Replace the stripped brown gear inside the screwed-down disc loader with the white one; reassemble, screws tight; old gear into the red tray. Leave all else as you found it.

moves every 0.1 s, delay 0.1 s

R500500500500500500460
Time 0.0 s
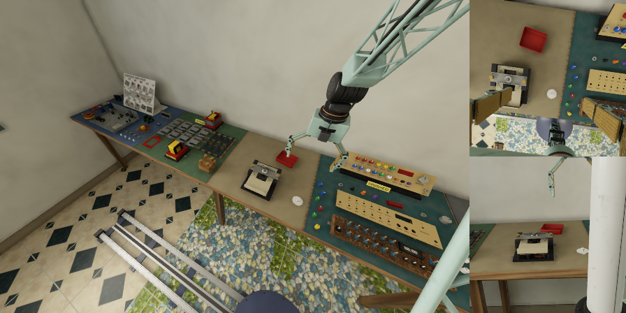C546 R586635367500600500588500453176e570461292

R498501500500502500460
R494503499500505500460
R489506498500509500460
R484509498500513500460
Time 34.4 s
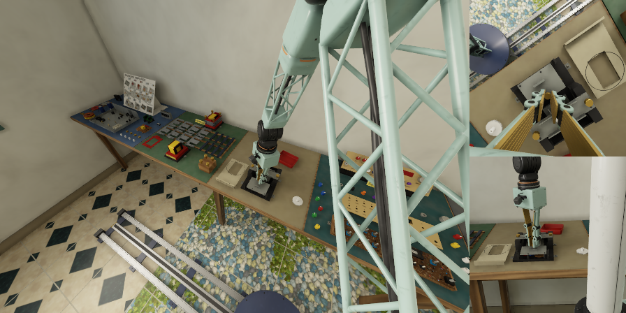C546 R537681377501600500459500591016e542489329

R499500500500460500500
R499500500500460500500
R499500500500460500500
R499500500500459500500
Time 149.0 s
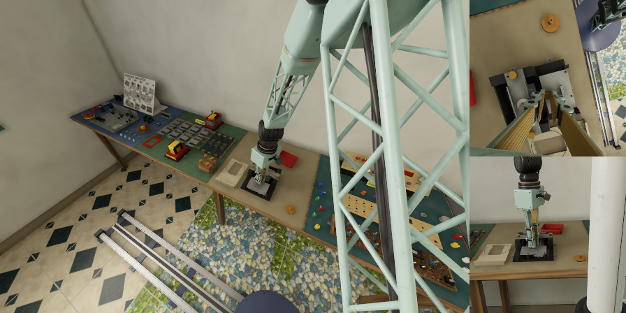C546 R537681377500600500418500442016e542489329

R500500500500518500500
hold
hold
R500500500500500500510
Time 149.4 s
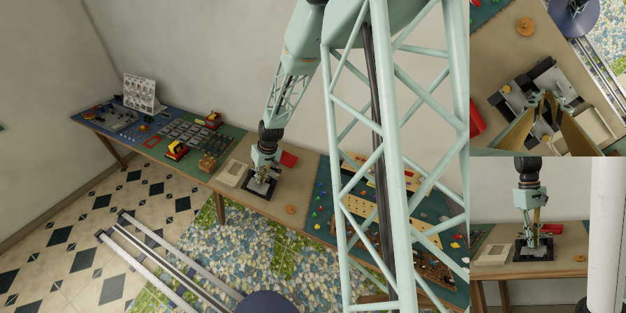C546 R537681377500600500405500469016e542489329

R500500500500500500508
hold
hold
R500500500500499500500
R500500500500486500500
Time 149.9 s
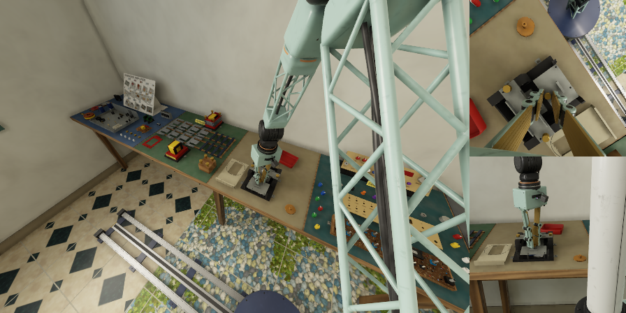C546 R537681377500600500405500469024e542489329

R500500500500470500500
R500500500500461500500
R500500500500460500500
R500500500500460500500
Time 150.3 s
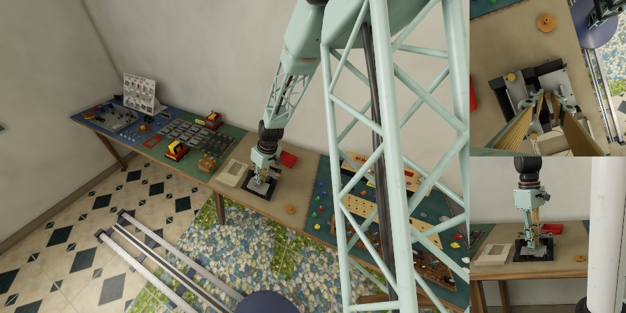C546 R537681377500600500423500436024e542489329

R500500500500459500500
R500500500500460500500
R500500500500460500500
R500500500500460500500
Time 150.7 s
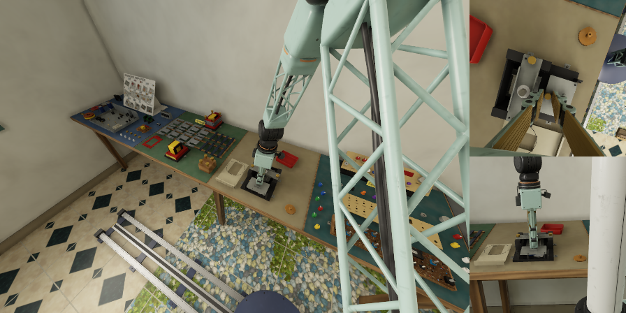C546 R537681377500600500475500403024e542489329

R500500500500460500500
R500500500500460500500
R500500500500460500500
R500500500500460500500
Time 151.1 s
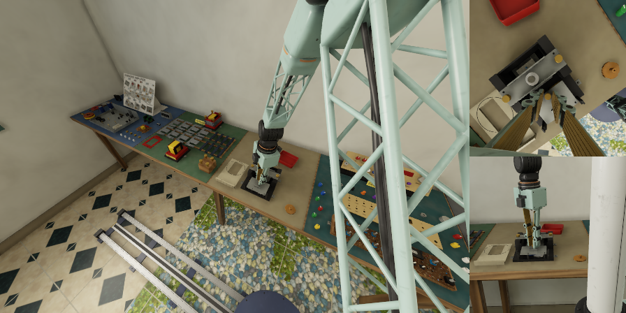C546 R537681377500600500536500407024e542489329

R500500500500460500500
R500500500500460500500
R500500500500460500500
R500500500500460500500
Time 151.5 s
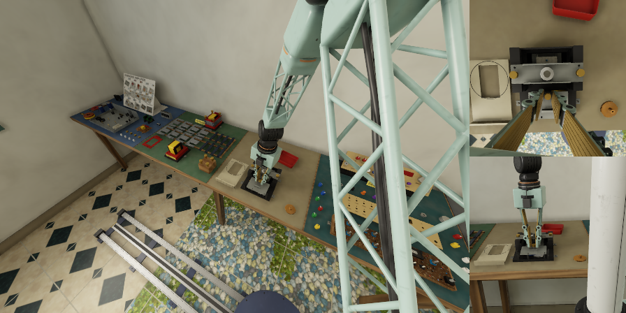C546 R537681377500600500583500445024e542489329

R500500500500460500500
R500500500500460500500
R500500500500460500500
R500500500500460500500
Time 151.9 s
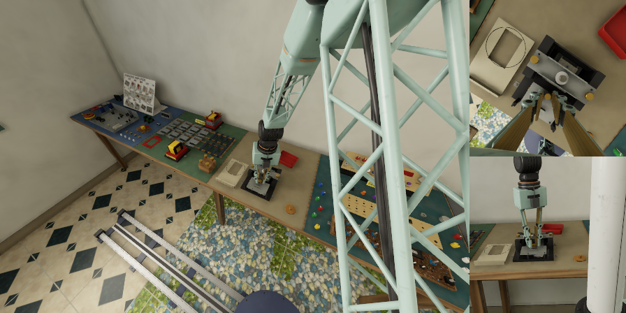C546 R537681377500600500600500504024e542489329

R500500500500460500500
R500500500500460500500
R500500500500460500500
R500500500500460500500
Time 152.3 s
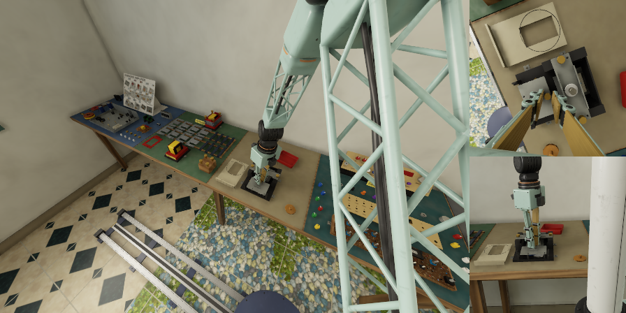C546 R537681377500600500579500561024e542489329

R500500500500460500500
R500500500500460500500
R500500500500460500500
R500500500500460500500
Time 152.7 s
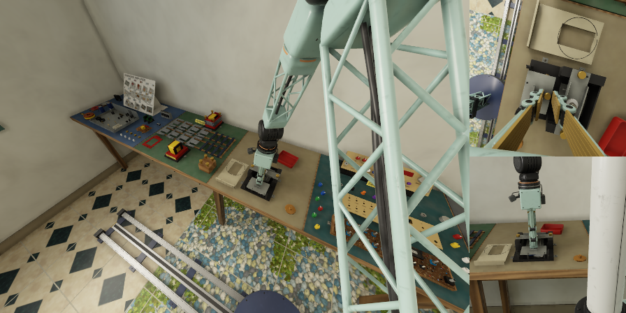C546 R537681377500600500529500596024e542489329

R500500500500460500500
R500500500500460500500
R500500500500460500500
R500500500500460500500
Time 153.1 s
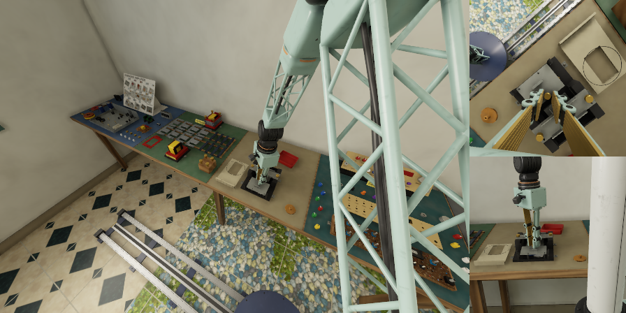C546 R537681377500600500468500595024e542489329

R500500500500460500500
R500500500500460500500
R500500500500460500500
R500500500500460500500
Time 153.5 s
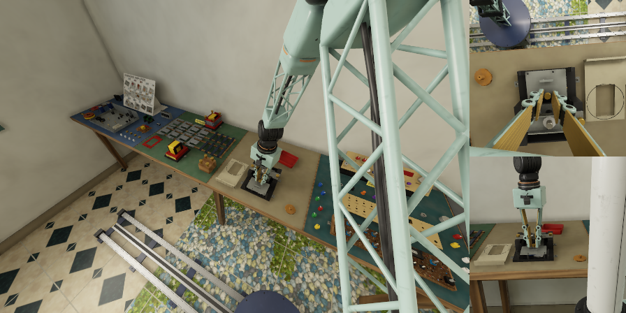C546 R537681377500600500419500559024e542489329

R500500500500462500500
R500500500500477500500
R500500500500493500500
hold
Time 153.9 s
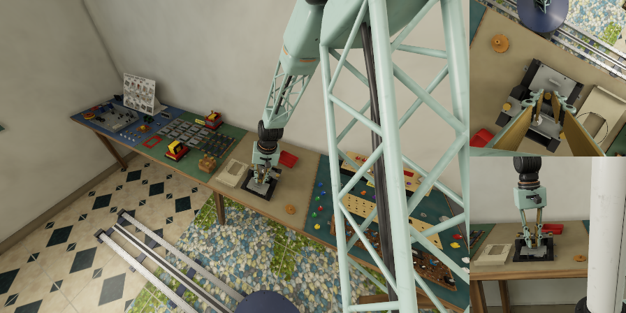C546 R537681377500600500401500512024e542489329

R500500500500500500485
hold
hold
hold
hold
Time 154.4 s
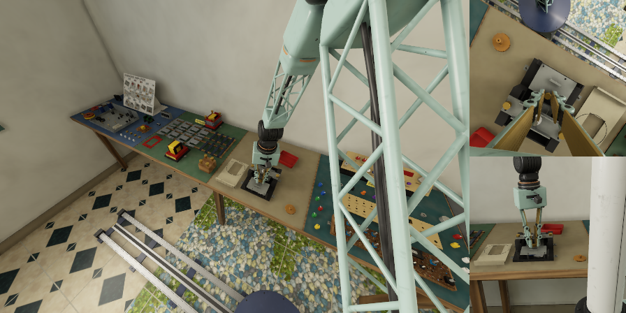C546 R537681377500600500401500511017e542489329

hold
R500500500500503500500
R500500500500517500500
R500500500500533500500
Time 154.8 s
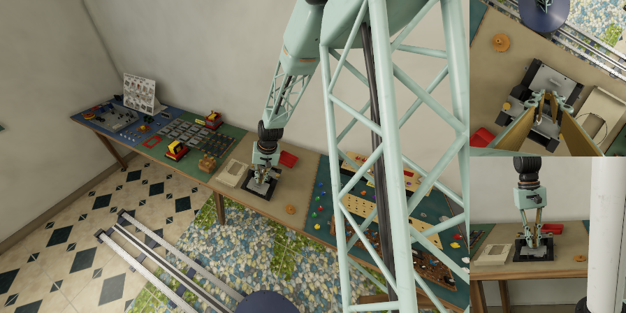C546 R537681377500600500401500513016e542489329

R500500500500539500500
R500500500500540500500
R500500500500540500500
R500500500500540500500
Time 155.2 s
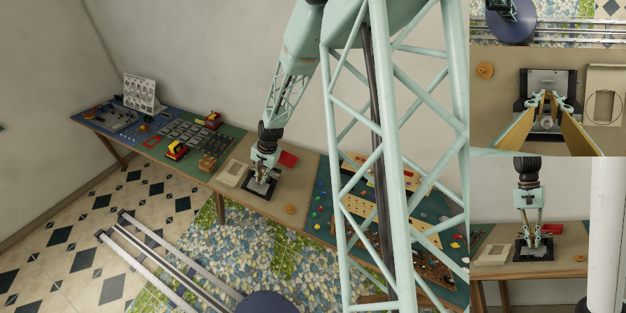C546 R537681377500600500422500563016e542489329

R499500500500540500500
R499500500500540500500
R499500500500540500500
R499500500500540500500
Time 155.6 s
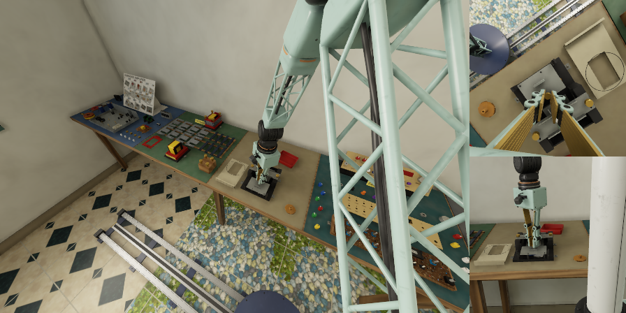C546 R537681377500600500473500596016e542489329

R499500500500540500500
R499500500500541500500
R499500500500540501500
R499500501501540501500
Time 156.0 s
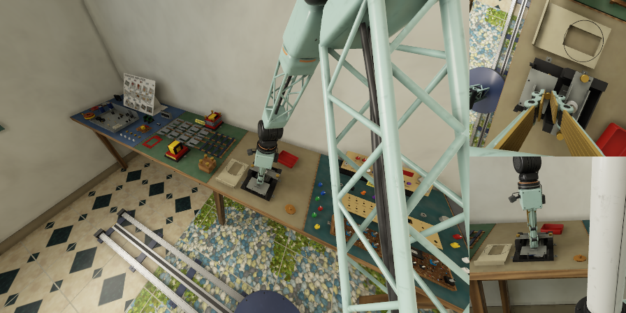C546 R537681377501600500534500594016e542489329

R500500501501540500500
R499500501500540500500
R499500501500540500500
R499500501500540500500
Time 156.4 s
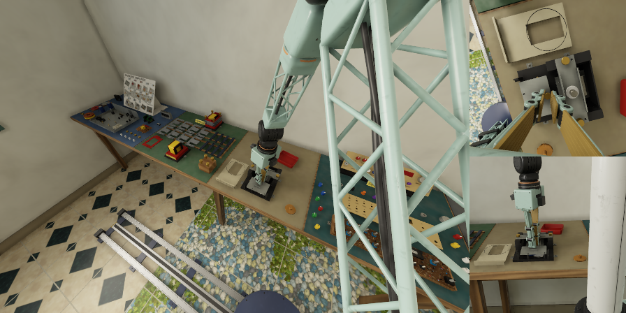C546 R537681377500600500582500557016e542489329

R500500501500540500500
R500500501501541501500
R500500501501540500500
R500500501500540500500
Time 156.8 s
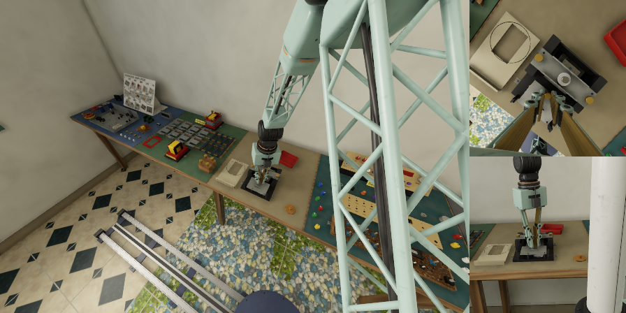C546 R537681377500600500600500498016e542489329

R500500501500540500500
R500500501500540500500
R500500501501540500500
R500500501500540500500
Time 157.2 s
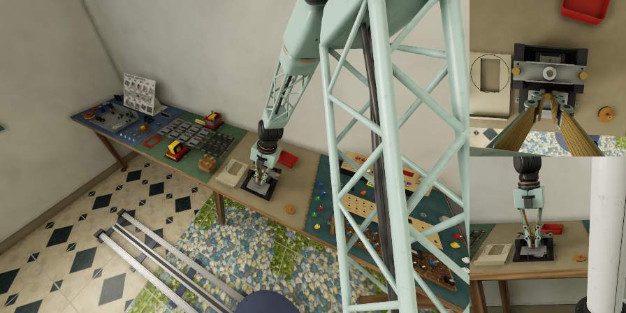C546 R537681377500600500580499441016e542489329

R500500501500541500500
R500500501500541500500
R500500500501540500500
R500500500501540500500
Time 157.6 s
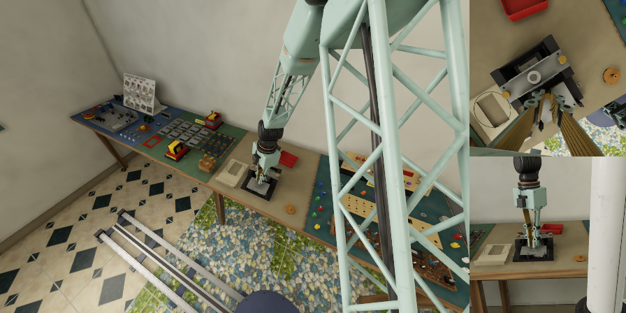C546 R537681377500600499530499405016e542489329

R500500500500540500500
R500500500500540500500
R500500500500540500500
R500500500500540500500
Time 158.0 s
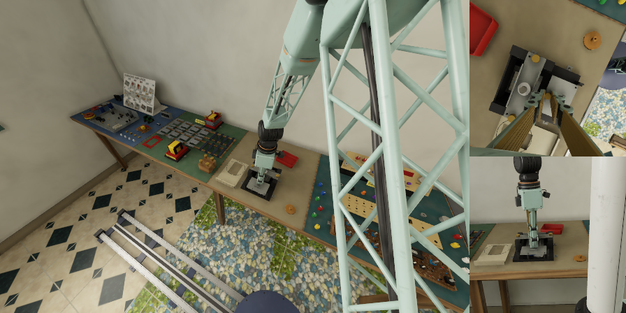C546 R537681377500600500470500405016e542489329

R500500500500540500500
R500500500500540500500
R500500500500540500500
R500500500500535500500
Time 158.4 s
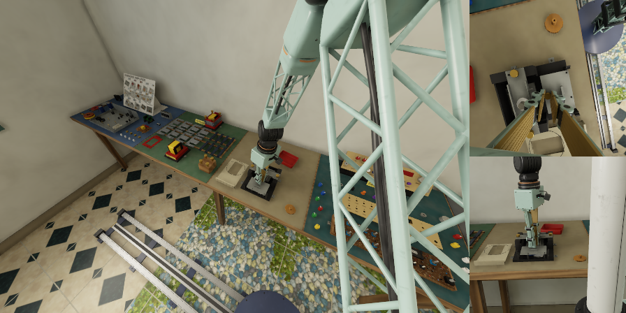C546 R537681377500600500420500440016e542489329

R500500500500520500500
hold
hold
R500500500500500500510
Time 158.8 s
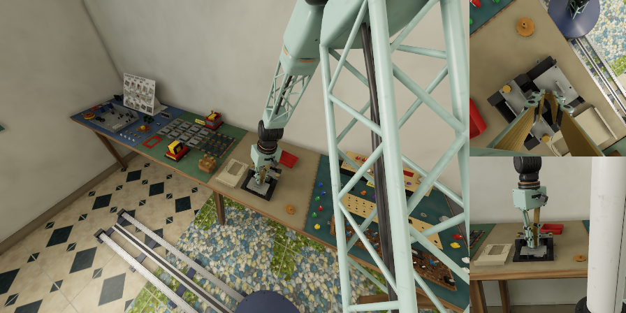C546 R537681377500600500405500469016e542489329

R500500500500500500508
hold
hold
R500500500500499500500
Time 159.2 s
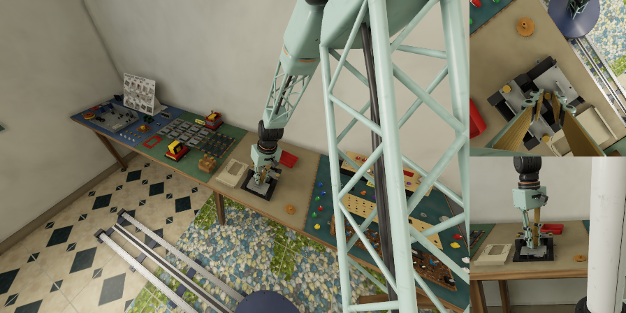C546 R537681377500600500405500469024e542489329

R500500500500487500500
R500500500500471500500
R500500500500462500500
R500500500500460500500
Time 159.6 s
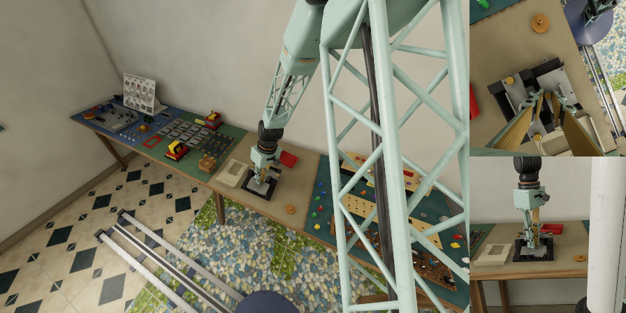C546 R537681377500600500418500443024e542489329

R500500500500460500500
R500500500500460500500
R500500500500460500500
R500500500500460500500
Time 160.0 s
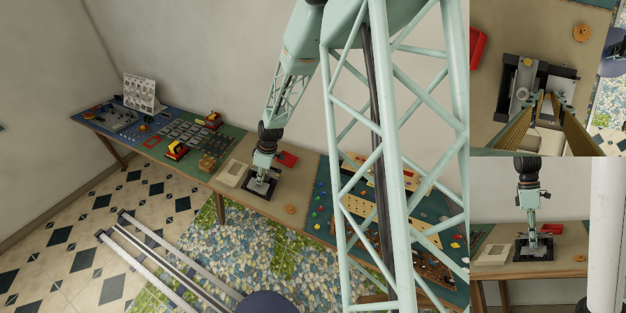C546 R537681377500600500466500406024e542489329

R500500500500460500500
R500500500500460500500
R500500500500460500500
R500500500500460500500
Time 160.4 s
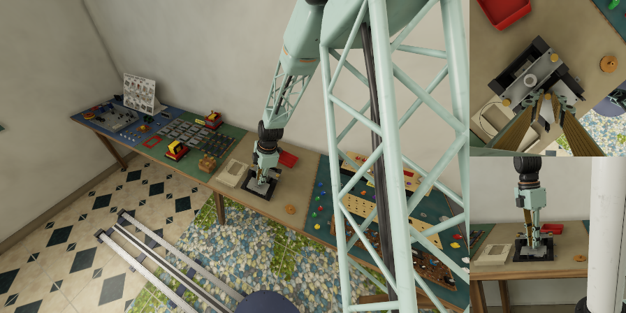C546 R537681377500600500527500404024e542489329

R500500500500460500500
R500500500500460500500
R500500500500460500500
R500500500500460500500
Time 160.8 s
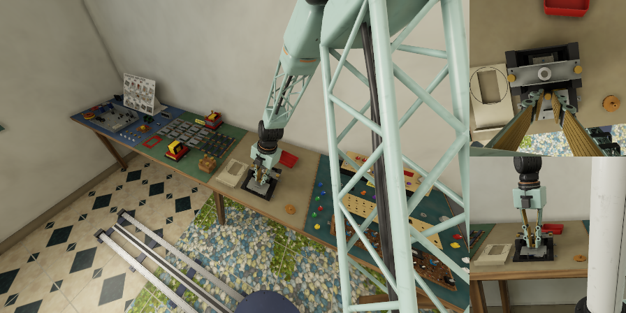C546 R537681377500600500578500437024e542489329

R500500500500459500500
R500500500500460500500
R500500500500460500500
R500500500500460500500
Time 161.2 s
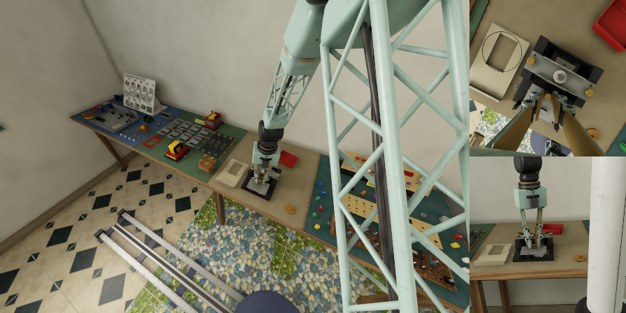C546 R537681377500600500600500494024e542489329

R500500500500460500500
R500500500500460500500
R500500500500460500500
R500500500500460500500
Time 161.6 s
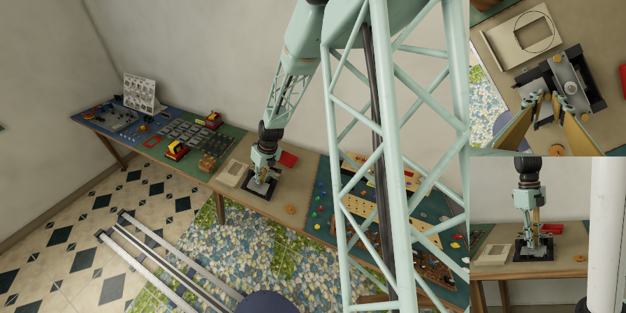C546 R537681377500600500585500553024e542489329

R500500500500460500500
R500500500500460500500
R500500500500460500500
R500500500500460500500
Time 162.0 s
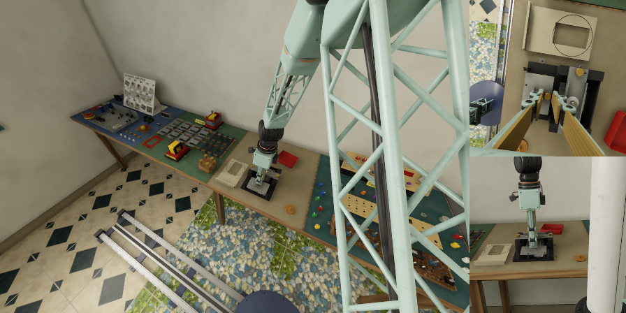C546 R537681377500600500538500592024e542489329

R500500500500460500500
R500501500500460500500
R500501500501460500500
R500500500501460500500
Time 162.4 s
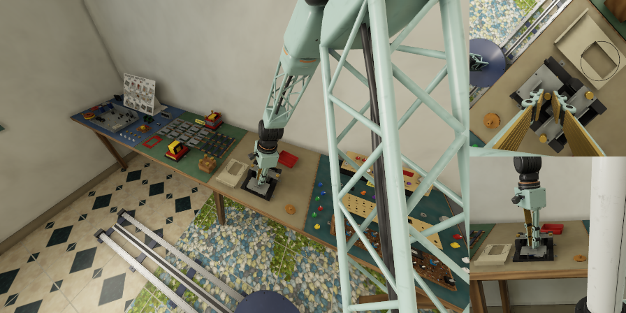C546 R537682377500600500477500597024e542489329

R500499499500460500500
R500500500500460500500
R500500500500460500500
R500500500500460500500
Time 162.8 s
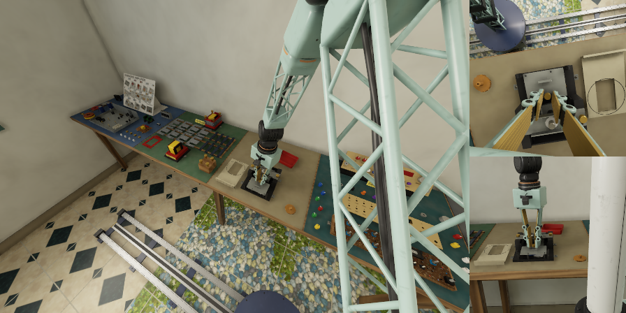C546 R537682377500600500425500566024e542489329

R500500500500460500500
R500500500500462500500
R500500500500475500500
hold
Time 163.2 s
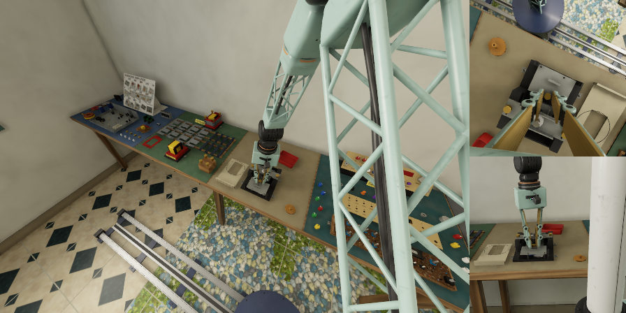C546 R537682377500600500401500514024e542489329

hold
R500500500500501500485
hold
hold
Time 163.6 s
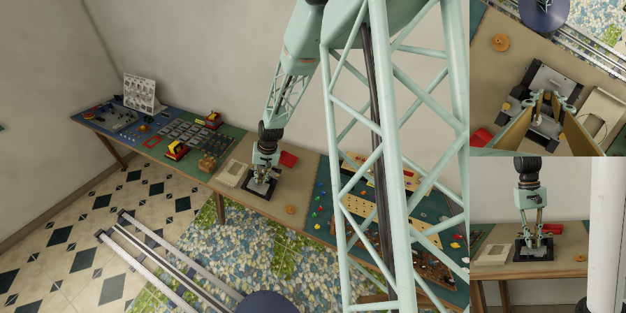C546 R537682377500600500401500511021e542489329

hold
hold
hold
R500500500500502500500
R500500500500515500500
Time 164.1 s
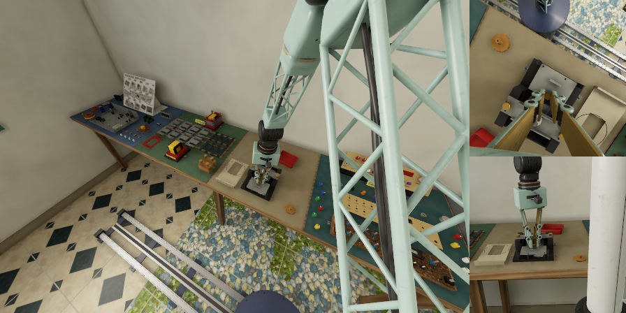C546 R537682377500600500401500512016e542489329

R500500500500531500500
R500500500500539500500
R500500500500540500500
R500500500500540500500
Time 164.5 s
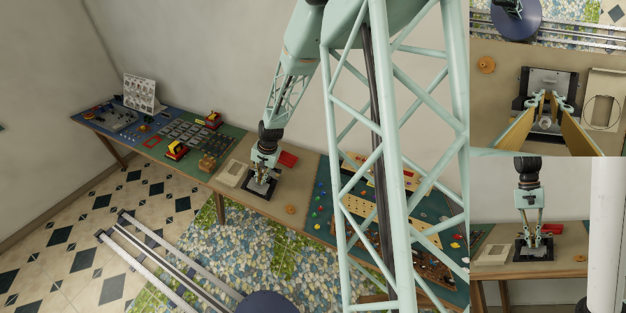C546 R537682377500600500417500555016e542489329

R500500500500540500500
R500500500500540500500
R500500500500540500500
R500500500500540500500
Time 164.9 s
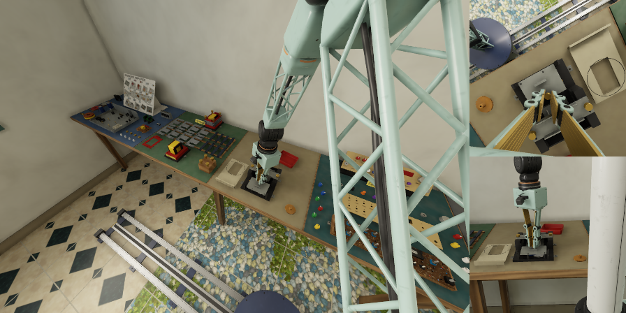C546 R537682377500600500464500593016e542489329

R500500500500540500500
R500500500500540500500
R500500500500540500500
R500500500500541500500
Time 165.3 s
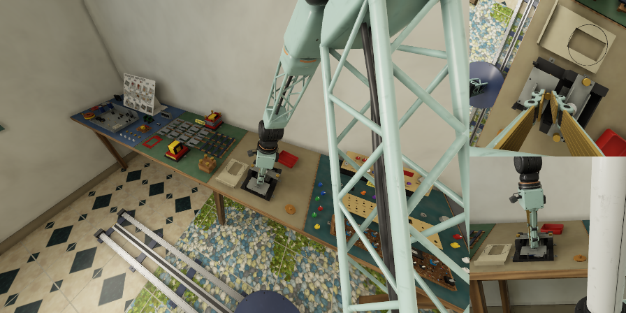C546 R537682377500600500525500597016e542489329

R500500500500540500500
R500500501500540500500
R500500501500540500500
R500500501500540500500
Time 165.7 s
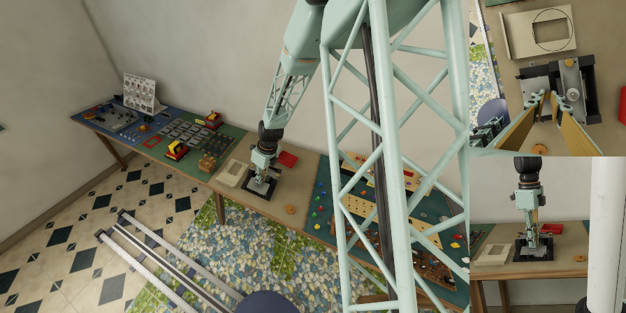C546 R537682377500600500577500564016e542489329

R500500501500540500500
R500500501500540500500
R500500501500540500500
R500500501500540500500
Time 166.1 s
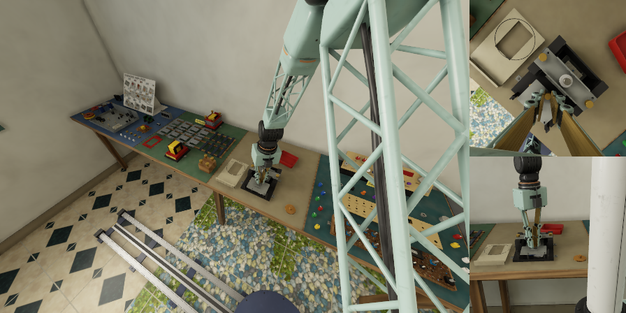C546 R537682377500600500600500508016e542489329

R500500501500540500500
R500500501500540500500
R500500501500541500500
R500500501500541500500
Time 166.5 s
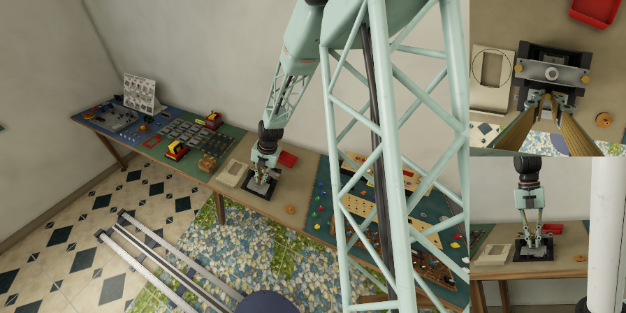C546 R537682377500600500586500448016e542489329

R500500501500540500500
R500500500500540500500
R500500500500540500500
R500500500500540500500
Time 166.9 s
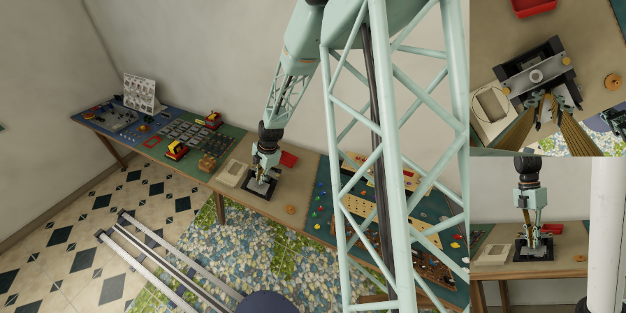C546 R537682377500600500539500408016e542489329

R500500500500540500500
R500500500500540500500
R500500500500540500500
R500500500500540500500
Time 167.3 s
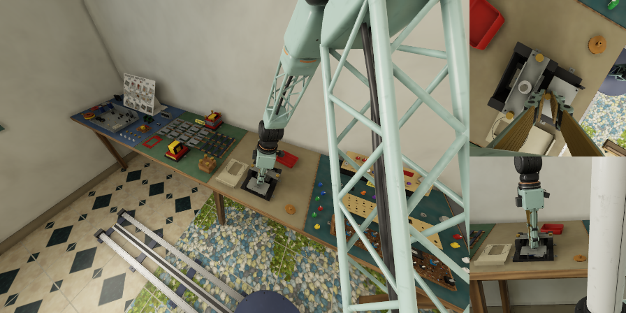C546 R537682377500600500479500402016e542489329

R500500500500540500500
R500500500500540500500
R500500500500540500500
R500500500500540500500
